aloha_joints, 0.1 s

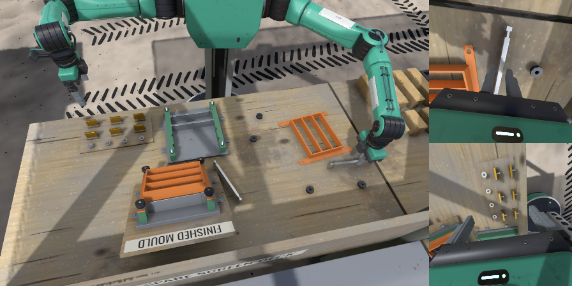R joints 108 72 -89 95 -82 108 -76, 538 -496 277, 0 0 -100, -98 -18 0, 110. L joints 86 54 -91 63 90 -84 -74, 692 524 58, 0 1 -100, 99 11 0, 21. Torso joints 605. Base. Camera 1188 -58 953, -54 2 -84, 1 100 1
[1.492, 0.940, -1.593, 1.098, 1.562, -1.474, -1.296, 0.19, 1.893, 1.253, -1.552, 1.663, -1.439, 1.884, -1.325, 1.00, 0.605, 0.000, 0.000, 0.000]

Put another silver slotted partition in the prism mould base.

[1.466, 0.933, -1.590, 1.092, 1.558, -1.450, -1.294, 0.19, 1.894, 1.253, -1.552, 1.663, -1.439, 1.883, -1.325, 1.00, 0.606, 0.000, 0.000, 0.000]
